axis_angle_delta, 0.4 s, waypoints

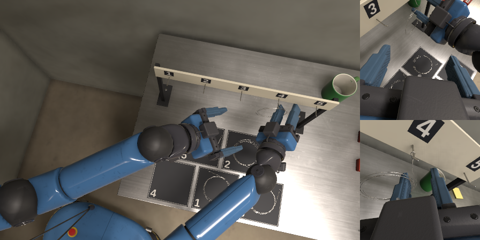R 744 -482 1058, 97 -9 -24, 11 -70 71, 35. L 611 -344 1118, 54 -61 -57, -75 -66 0, 94. Base. Camera 392 -310 1913, 24 11 -96, 38 -93 -1

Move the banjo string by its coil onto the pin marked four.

right position: -0.2 1.3 -1.3; rotation: -0.54 -0.84 0.09 0.2; gripper: 4.6
left position: 0.0 0.0 0.0
base: 0.0 0.0 0.0
